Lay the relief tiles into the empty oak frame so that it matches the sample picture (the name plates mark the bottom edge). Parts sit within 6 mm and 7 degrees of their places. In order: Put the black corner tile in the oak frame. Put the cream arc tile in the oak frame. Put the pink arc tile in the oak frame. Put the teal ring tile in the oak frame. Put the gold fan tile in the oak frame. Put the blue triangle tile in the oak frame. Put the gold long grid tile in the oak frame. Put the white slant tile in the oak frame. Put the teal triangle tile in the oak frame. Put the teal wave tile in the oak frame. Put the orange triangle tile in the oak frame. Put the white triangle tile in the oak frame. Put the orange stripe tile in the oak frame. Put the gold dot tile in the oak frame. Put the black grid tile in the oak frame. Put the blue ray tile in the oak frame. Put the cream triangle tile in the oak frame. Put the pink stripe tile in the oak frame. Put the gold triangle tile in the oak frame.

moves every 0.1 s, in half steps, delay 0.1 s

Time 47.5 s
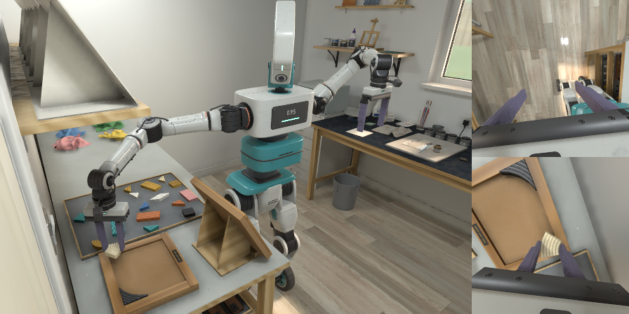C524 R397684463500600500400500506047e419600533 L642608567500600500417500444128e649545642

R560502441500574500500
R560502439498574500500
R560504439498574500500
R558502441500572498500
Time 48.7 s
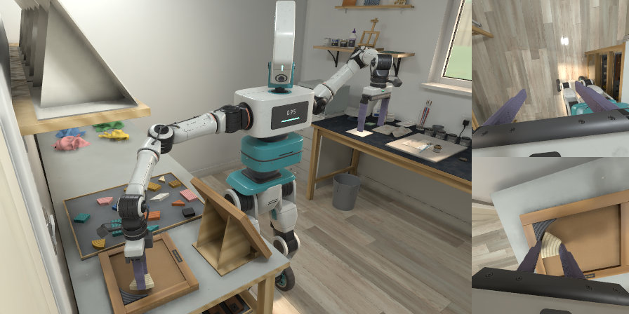C524 R429687431500600499485501599047e435597503 L642608567500600500417500444128e649545642

R502504500500502500500e502500496
hold
hold
hold
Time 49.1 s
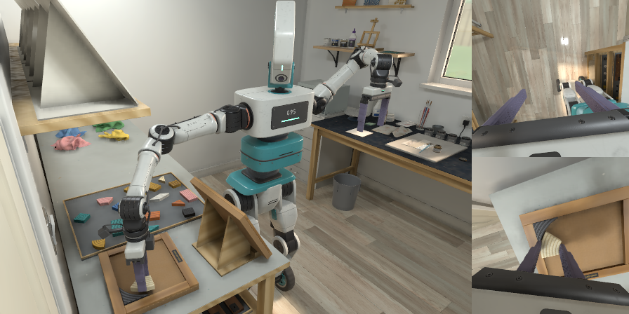C524 R430688430500600499487501599047e436597502 L642608567500600500417500444128e649545642

R500508500500498500500
R500514502
R500514500
R502510498
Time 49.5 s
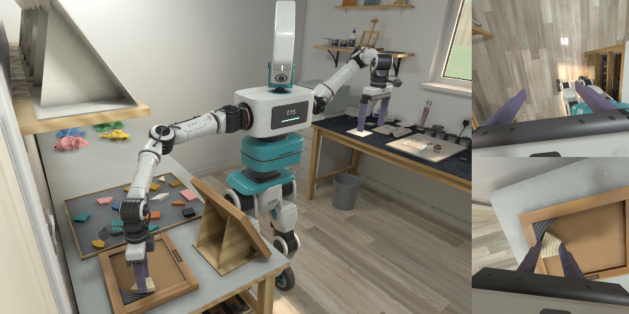C524 R430690431500600500486500599047e436598502 L642608567500600500417500444128e649545642

R504508496
R503508494500500500510
R502504496500500500506
R502502498
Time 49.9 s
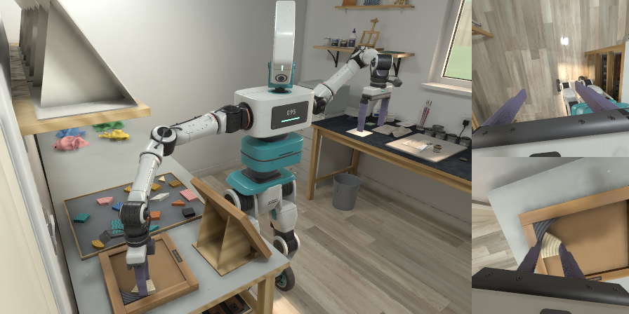C524 R430691430500600500486500599047e437598500 L642608567500600500417500444128e649545642

hold
hold
hold
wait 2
R486488522500498500507
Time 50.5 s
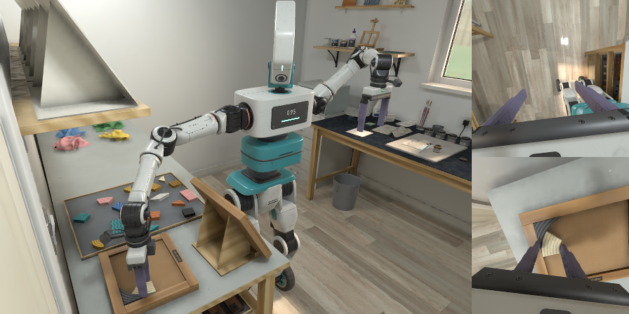C524 R430692430500600500486500599053e438598500 L642608567500600500417500444128e649545642

R471478545
R454484573500498500500
R444494593502496500500e438508595 Le498500500
R437500602
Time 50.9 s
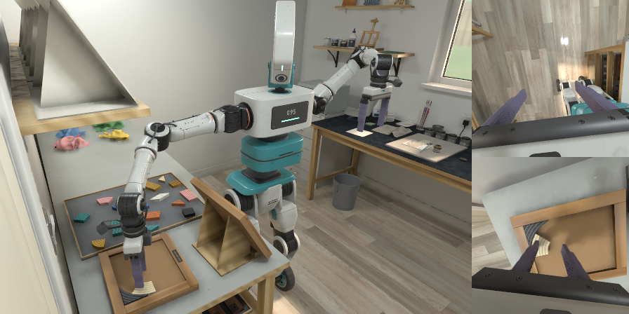C524 R425689439500600499484501599060e429597510 L642608567500600500417500444128e649545641

R437502604500496498500
R435500606
R435500606502496500500e474506597
R435500604502496500500
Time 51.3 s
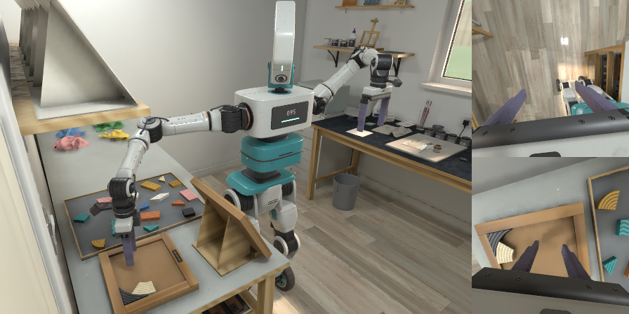C524 R410688462500600499482501598060e418598534 L642608567500600500417500444128e649545642

R437502603502496500500
R437500603502496500500e495496583
R437500603500496500500e501500584
R435502604500496500500e504498576 Le500502500
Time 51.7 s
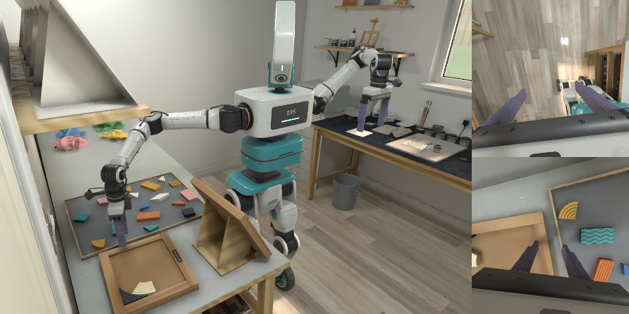C524 R394688488500600500478500598060e416599559 L642608567500600500417500444128e649544642

R435502604e507496568
R437498603502496500500e511498563
R435498604e512500555
R431502600500496500500e511504543
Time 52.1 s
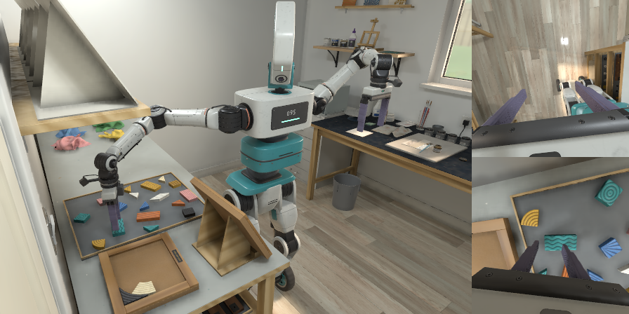C524 R382688508500600500475500597060e417598571 L642608567500600500417500444128e649545642

R426502597500496500500e509508531
R424502593e508510519
R424502595502496502500e503514508
R431500600
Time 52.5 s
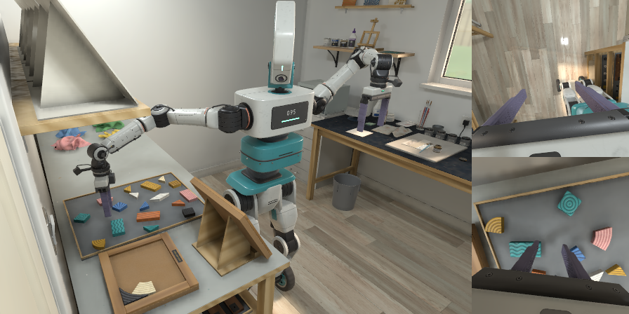C524 R365689530501600499473501596060e419600578 L642608567500600500417500444128e649545642

R439500601500496500500
R454500592500496502500
R468504576
R480508555502498502500
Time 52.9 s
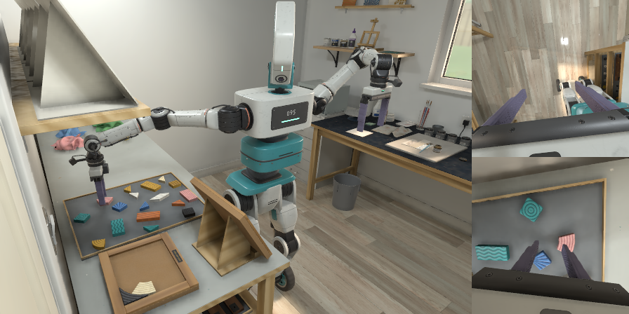C524 R352689552501600499470501595060e420603579 L642608567500600500417500444128e649545642

R488510536
R494512517
R497512506500500500500
hold
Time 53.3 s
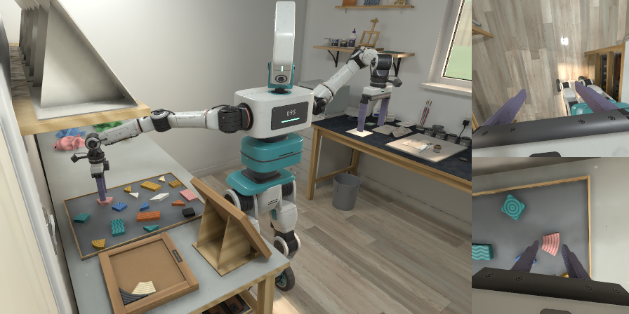C524 R349691561500600500469500595060e420605578 L642608567500600500417500444128e649545642

R500502500
R500502500
hold
R500500500
